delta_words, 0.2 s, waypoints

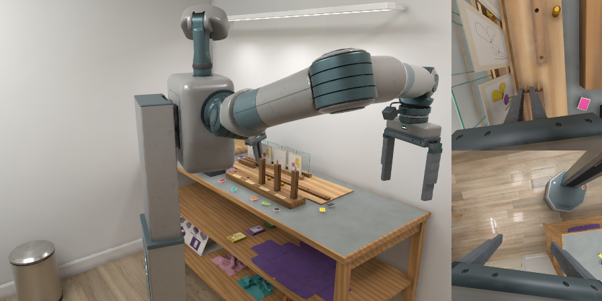R 447 375 887, 0 100 0, -31 0 95, 128. L 183 713 2114, 17 98 13, -78 21 -59, 17. Base. Camera 774, -1 30 96, 100 2 0

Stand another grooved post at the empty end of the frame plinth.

R right 0 tipaway 0 L right 4 down 11 away 1 tipaway 0 B500500500
